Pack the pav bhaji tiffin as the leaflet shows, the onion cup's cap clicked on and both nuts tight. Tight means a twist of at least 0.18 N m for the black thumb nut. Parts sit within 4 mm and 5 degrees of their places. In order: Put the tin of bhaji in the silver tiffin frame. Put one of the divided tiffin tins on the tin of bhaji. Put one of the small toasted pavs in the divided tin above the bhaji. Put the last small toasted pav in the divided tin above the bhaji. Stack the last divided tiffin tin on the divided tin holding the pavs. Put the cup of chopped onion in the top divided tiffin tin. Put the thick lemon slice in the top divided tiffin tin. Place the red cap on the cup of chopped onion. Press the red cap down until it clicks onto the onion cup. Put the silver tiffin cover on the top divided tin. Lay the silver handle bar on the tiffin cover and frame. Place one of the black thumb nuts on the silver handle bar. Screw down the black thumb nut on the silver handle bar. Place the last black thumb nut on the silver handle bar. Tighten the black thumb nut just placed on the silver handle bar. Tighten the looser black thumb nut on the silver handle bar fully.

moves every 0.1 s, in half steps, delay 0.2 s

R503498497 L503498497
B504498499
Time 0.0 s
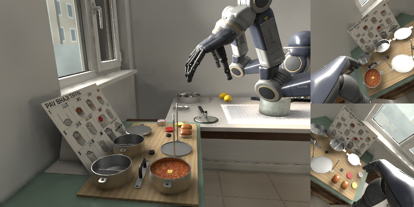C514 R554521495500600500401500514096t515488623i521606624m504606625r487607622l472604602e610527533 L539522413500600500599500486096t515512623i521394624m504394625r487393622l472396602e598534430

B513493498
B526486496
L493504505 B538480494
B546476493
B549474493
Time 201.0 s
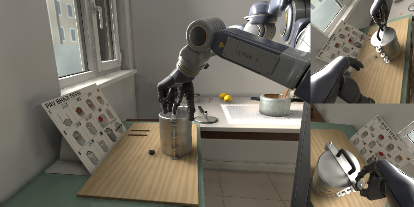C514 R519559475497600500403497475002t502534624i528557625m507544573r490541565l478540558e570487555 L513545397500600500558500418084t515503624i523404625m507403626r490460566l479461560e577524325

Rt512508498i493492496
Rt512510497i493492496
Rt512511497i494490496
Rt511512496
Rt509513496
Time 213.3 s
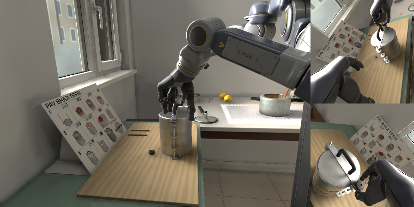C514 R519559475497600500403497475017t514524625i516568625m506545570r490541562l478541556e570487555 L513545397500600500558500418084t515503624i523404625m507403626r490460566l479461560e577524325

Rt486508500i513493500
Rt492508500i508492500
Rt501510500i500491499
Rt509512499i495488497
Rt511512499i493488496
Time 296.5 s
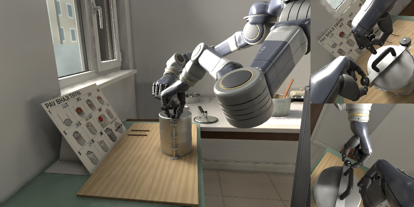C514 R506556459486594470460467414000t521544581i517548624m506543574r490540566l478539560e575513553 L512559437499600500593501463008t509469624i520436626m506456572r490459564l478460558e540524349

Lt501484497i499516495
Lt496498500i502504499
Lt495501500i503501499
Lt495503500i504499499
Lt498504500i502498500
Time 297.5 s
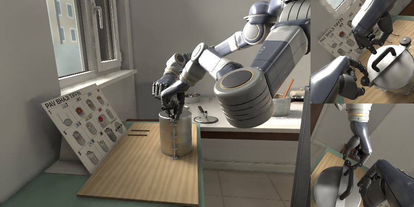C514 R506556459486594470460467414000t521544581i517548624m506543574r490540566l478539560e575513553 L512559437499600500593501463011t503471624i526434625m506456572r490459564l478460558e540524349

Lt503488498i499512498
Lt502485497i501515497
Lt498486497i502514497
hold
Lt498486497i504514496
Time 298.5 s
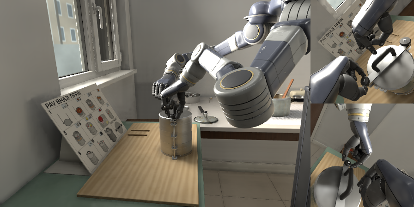C514 R506556459486594470460467414000t521544581i517548624m506543574r490540566l478539560e575513553 L512559437499600500593501463007t508469624i522437626m506456572r490459564l478460558e540524349

Lt503485498
Lt497499500i503502500
Lt495502500i504499499
Lt496504500i503498499
Lt501506500i499496500
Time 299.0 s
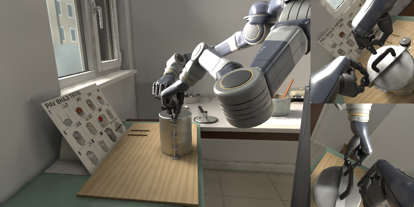C514 R506556459486594470460467414000t521544581i517548624m506543574r490540566l478539560e575513553 L512559437499600500593501463002t501465624i529440626m506456572r490459564l478460558e540524349

Lt508508500i492493500
Lt514508500i487493500
Lt513506500i487495500
Lt508499499i492502499
Lt504490498i498510498
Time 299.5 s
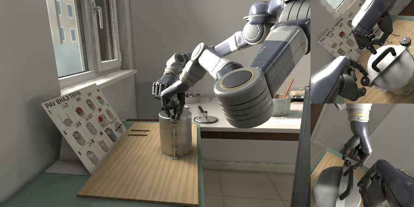C514 R506556459486594470460467414000t521544581i517548624m506543574r490540566l478539560e575513553 L512559437499600500593501463014t507473624i523433625m506456572r490459564l478460558e540524349

Lt502485497i501515497
Lt499486497i502514497
Lt498487497
Lt498487497i503513496
Lt498486497i504514496
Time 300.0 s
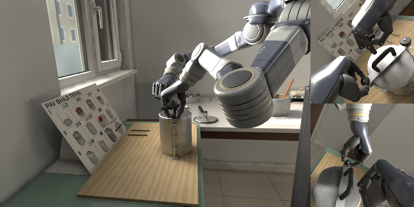C514 R506556459486594470460467414000t521544581i517548624m506543574r490540566l478539560e575513553 L512559436499600500593501463010t514471624i516436625m506456572r490459564l478460558e540524349

Lt498485497i504514496
Lt498484497i503515496
Lt499484497i502515496
Lt501484498i501516496
Lt503484498
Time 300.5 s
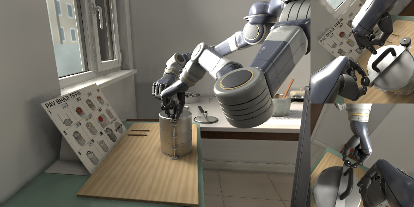C514 R506556459486594470460467414000t521544581i517548624m506543574r490540566l478539560e575513553 L512559437499600500593501463007t507468624i522437625m506456572r490459564l478460558e540524349

Lt497498500i503503499
Lt496501500i504500500
Lt496503500i505499500
Lt499505500i501497500
Lt505507500i495494500
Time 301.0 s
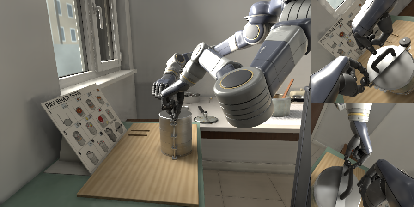C514 R506556459486594470460467414000t521544581i517548624m506543574r490540566l478539560e575513553 L512559437499600500593501463002t500465624i529439626m506456572r490459564l478460558e540524350

Lt512508500i488493500
Lt514506500i486494500
Lt510502499i490499499
Lt506494498i496507498
Lt503487497i500514497
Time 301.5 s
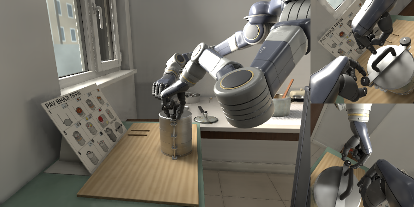C514 R506556459486594470460467414000t521544581i517548624m506543574r490540566l478539560e575513553 L512559437499600500593501463015t510474624i520432626m506456572r490459564l478460558e540524349

Lt502485497i502515497
Lt498487498
Lt498487497i503513496
Lt497486497i503514496
Lt498486497i504514496
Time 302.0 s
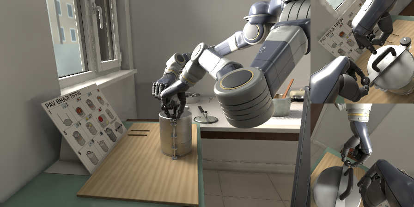C514 R506556459486594470460467414000t521544581i517548624m506543574r490540566l478539560e575513553 L512559436499600500593501463010t513470624i516436625m506456572r490459564l478460558e540524349

Lt498485497i504515496
Lt499484497i503515496
Lt501484497i502516495
Lt502484497
Lt503485498i498515496
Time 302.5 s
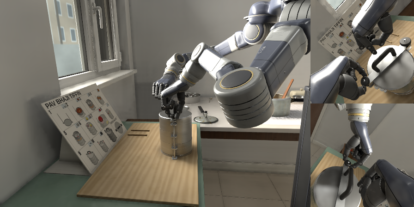C514 R506556459486594470460467414000t521544581i517548624m506543574r490540566l478539560e575513553 L512559437499600500593501463005t505467624i524438626m506456572r490459564l478460558e540524349

Lt497501501i503501500
Lt495504501i504499500
Lt497505500i503498499
Lt502507500i497495500
Lt510508500i491493500
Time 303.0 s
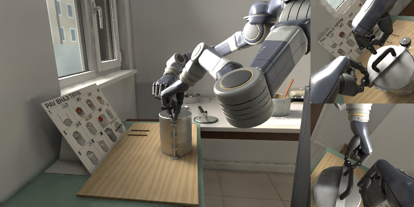C514 R506556459486594470460467414000t521544581i517548624m506543574r490540566l478539560e575513553 L512559437499600500593501463002t500465624i530440626m506456572r490459564l478460558e540524349

Lt514508500i486493500
Lt512504499i488497499
Lt508497499i494504499
Lt504489498i499511498
Lt502485497i501515497
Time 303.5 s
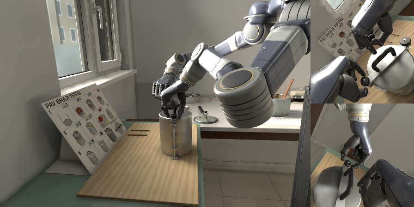C514 R506556459486594470460467414000t521544581i517548624m506543574r490540566l478539560e575513553 L512559437499600500593501463016t513475624i516432625m506456572r490459564l478460558e540524349

Lt498486497i501514497
Li503514497
Lt498487497i504514496
Lt497486497i504514496
Lt497485497i503515496
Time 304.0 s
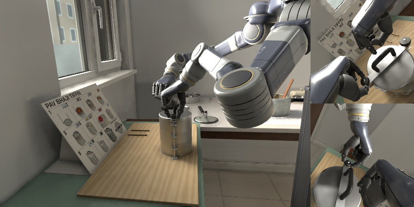C514 R506556459486594470460467414000t521544581i517548624m506543574r490540566l478539560e575513553 L512559437499600500593501463010t513471624i517436626m506456572r490459564l478460558e540524349

Lt498484497i503515496
Lt500484497i503516496
Lt501484497i501516495
Li499516495
Lt497499500i503502499
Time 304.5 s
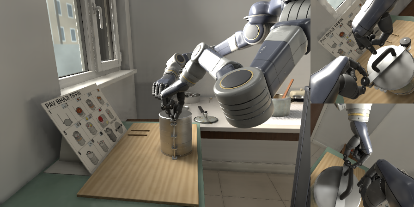C514 R506556459486594470460467414000t521544581i517548624m506543574r490540566l478539560e575513553 L512559437499600500593501463004t504466624i526439626m506456572r490459564l478460558e540524349

Lt496503500i504500499
Lt495504501i503498500
Lt499505500i499496500
Lt507507500i493493500
Lt514507500i488493500
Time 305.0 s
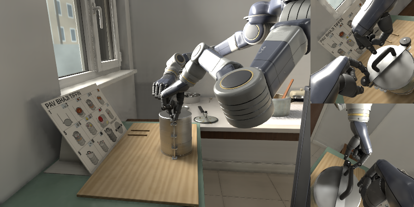C514 R506556459486594470460467414000t521544581i517548624m506543574r490540566l478539560e575513553 L512559437499600500593501463006t498468624i531438625m506456572r490459564l478460558e540524349

Lt515506500i487495500
Lt509500499i491501499
Lt504492498i496509498
Lt502486497i500515497
Lt499486497i502515497
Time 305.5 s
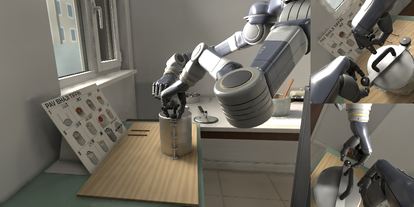C514 R506556459486594470460467414000t521544581i517548624m506543574r490540566l478539560e575513553 L512559437499600500593501463012t514472624i515434625m506456572r490459564l478460558e540524349

Lt498487497
Lt498487497i503513497
Lt498486497i504514496
Lt498485497i505514496
Lt498484497i504515496
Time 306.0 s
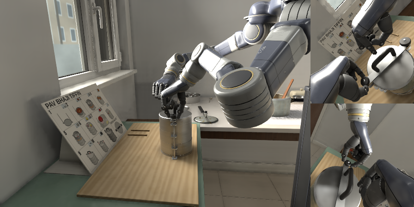C514 R506556459486594470460467414000t521544581i517548624m506543574r490540566l478539560e575513553 L512559437499600500593501463010t512471624i516436625m506456572r490459564l478460558e540524349

Lt499484497i503516496
Lt500484497
Lt501484497i499516495
Lt496498500i503504499
Lt496500500i504501499
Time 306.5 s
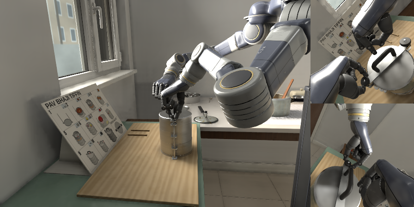C514 R506556459486594470460467414000t521544581i517548624m506543574r490540566l478539560e575513553 L512559437499600500593501463004t504466624i526439626m506456572r490459564l478460558e540524349

Lt495503500i504499499
Lt498504500i501498500
L503500500t504507500i496495500
Lt511508500i490493500
Lt514507500i486494500
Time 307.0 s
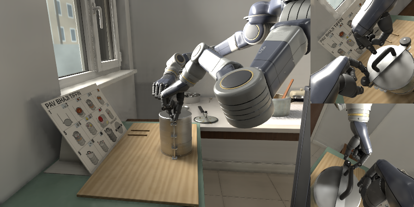C514 R506556459486594470460467414000t521544581i517548624m506543574r490540566l478539560e575513553 L512559437499600500593501463008t500469624i530437625m506456572r490459564l478460558e540524349

Lt511503500i489498500
Lt507495499i495505499
Lt503487498i499512498
Lt502484497i501515497
Lt498486497i502514497
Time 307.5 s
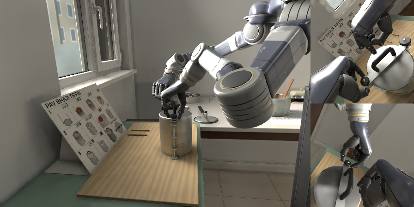C514 R506556459486594470460467414000t521544581i517548624m506543574r490540566l478539560e575513553 L512559437499600500593501463011t515472624i516435625m506456572r490459564l478460558e540524349

hold
Lt498486497i504514496
Lt498485496i504514495
Lt498484496i504515495
Lt498484497i503515496
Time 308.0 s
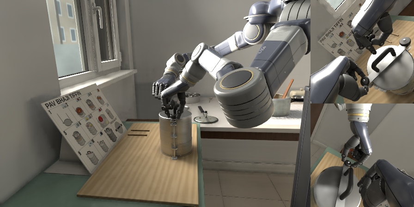C514 R506556459486594470460467414000t521544581i517548624m506543574r490540566l478539560e575513553 L512559437499600500593501463009t511470624i519436626m506456572r490459564l478460558e540524349

Lt499483497i502515496
Li501516496
Lt503484497
Lt497499500i503502499
Lt495502500i503498499
